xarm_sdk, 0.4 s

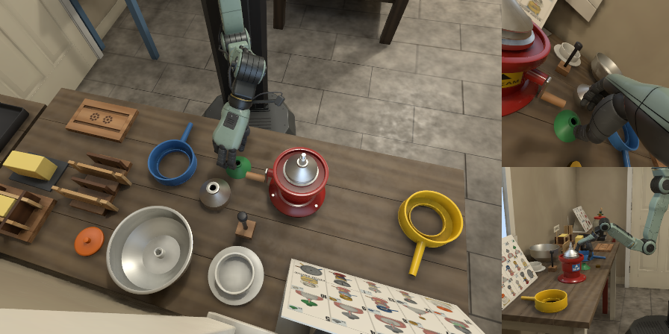R 587 30 79, 4 -7 -100, 89 -45 7, 46, tips 19 23 149, 31 89 150, 8 89 149, -14 49 79. Base. Camera 1028 131 847, -46 -6 -88, -2 100 -6
arm.set_servo_cartesian([586.7, 30.0, 79.1, 176.1, 2.5, 63.0])
arm.set_gripper_position(342)
arm.move_thumb(19.5, 23.2, 148.8)
arm.move_index(30.8, 88.6, 149.8)
arm.move_middle(7.6, 88.7, 149.4)
arm.move_ring(-13.7, 48.8, 79.2)
base.move(0.0, 0.0, 0.0)

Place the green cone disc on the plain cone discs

arm.set_servo_cartesian([586.9, 30.0, 66.3, 176.1, 2.5, 63.1])
arm.set_gripper_position(339)
arm.move_thumb(19.4, 23.2, 148.8)
arm.move_ring(-13.7, 48.8, 79.3)
